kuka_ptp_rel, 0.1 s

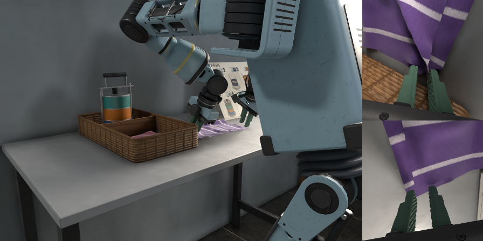R joints 105 33 -128 136 39 -86 31, 339 -188 28, 41 -19 -89, 91 -5 42, 19. L joints 113 11 -131 125 51 -75 35, 368 94 29, 42 13 -90, -91 5 -42, 16. Torso joints 469. Base. Camera -365 800 304, 73 -65 -22, -67 -74 0

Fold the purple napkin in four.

R: PTP_REL {A1 -0.37, A2 -0.25, A3 -0.04, A4 0.48, A5 -0.24, A6 -0.64, A7 0.61}
R: GRIP(30.5)
L: PTP_REL {A1 -0.31, A2 -0.04, A3 -0.08, A4 0.60, A5 -0.46, A6 -0.48, A7 0.76}
L: GRIP(29.7)
